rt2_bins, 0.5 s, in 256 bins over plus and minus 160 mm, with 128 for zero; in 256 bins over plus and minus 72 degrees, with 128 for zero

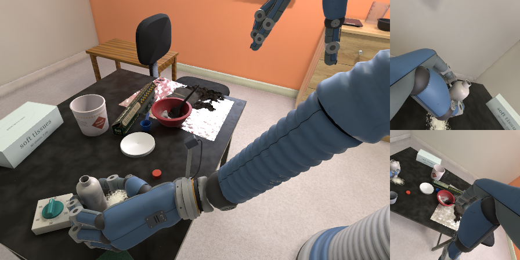R 654 18 362, 0 0 -100, 100 0 0, 154, tips 26 -17 196, 37 167 199, 7 168 200, -22 168 194. L 961 469 80, 94 -8 -34, -9 -100 -1, 42, tips 27 -40 197, 37 -108 199, 7 -108 199, -22 -104 194. Camera 626 638 551, 32 -70 -64, -89 -46 5

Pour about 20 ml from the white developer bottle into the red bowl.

0 128 128 128 128 128 128 0 128 128 128 128 128 128 128 128 128 128 128 128 131 114 154 130 128 126 210 128 128 128 128 128 128 128 128 128 128 130 127
